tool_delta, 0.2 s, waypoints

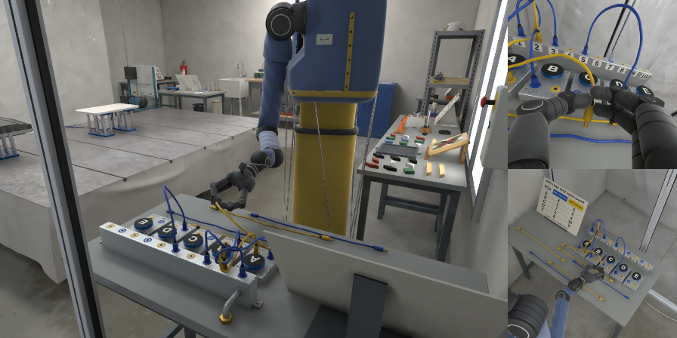R -119 497 1015, -55 38 -75, -84 -23 50, 0, tips 0 -12 159, 15 6 158, -15 12 160. Base. Camera 605, 0 34 94, 100 0 0

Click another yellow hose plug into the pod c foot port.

R505515545484521524500t500508495i500498499m500493497 B500500500
